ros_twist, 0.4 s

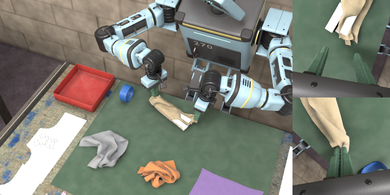R 431 -159 936, -1 0 -100, 91 -42 -1, 1. L 469 66 956, -1 -17 -99, -100 0 1, 51. Base. Camera 1405 322 2158, -58 -31 -75, -44 90 -3

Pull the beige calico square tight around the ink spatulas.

right_twist: {linear: {x: 0.031, y: 0.000, z: 0.016}, angular: {x: 0.00, y: 0.00, z: 0.00}}
right_gripper: {position: 0.000}
left_twist: {linear: {x: 0.000, y: 0.000, z: 0.000}, angular: {x: 0.00, y: 0.00, z: 0.00}}
left_gripper: {position: 0.051}
cmd_vel: {linear: {x: 0.000, y: 0.000}, angular: {z: 0.000}}
